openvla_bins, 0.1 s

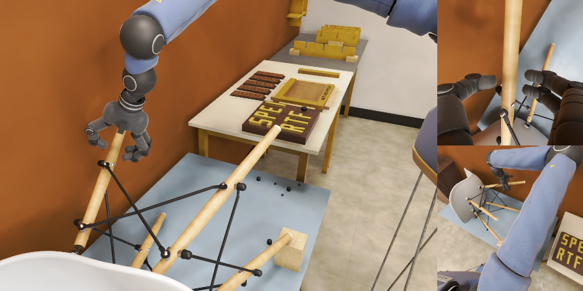R -286 15 948, -41 64 65, 91 33 26, 46, tips 0 -35 159, 15 34 160, -15 33 161. Base. Camera 889, 0 -86 -51

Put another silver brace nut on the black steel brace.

131 123 123 128 128 128 77 128 128 128 128 128 128 128 128 128 128 128 128
